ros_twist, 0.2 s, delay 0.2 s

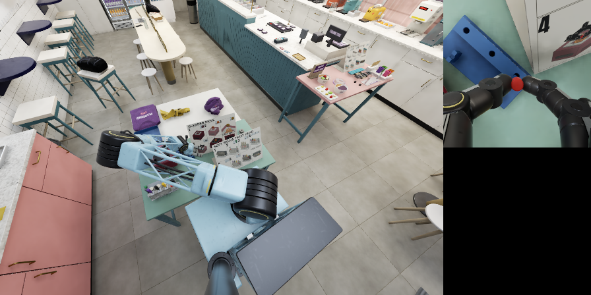R 694 71 97, 28 -19 -94, -57 -82 -1, 9, tips 0 -17 175, 30 104 172, 0 14 177, -30 97 175. Base. Camera 1 168 1164, 47 -28 -84, -51 -86 0

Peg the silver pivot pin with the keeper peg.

twist: {linear: {x: -0.082, y: 0.078, z: 0.059}, angular: {x: 0.18, y: 0.37, z: 0.53}}
gripper: {position: 0.000}
thumb: {thumb_x: 0.000, thumb_y: 0.000, thumb_z: 0.000}
index: {index_x: 0.000, index_y: 0.024, index_z: -0.014}
middle: {middle_x: 0.000, middle_y: 0.000, middle_z: 0.000}
ring: {ring_x: 0.000, ring_y: 0.000, ring_z: 0.000}
cmd_vel: {linear: {x: 0.000, y: 0.000}, angular: {z: 0.00}}
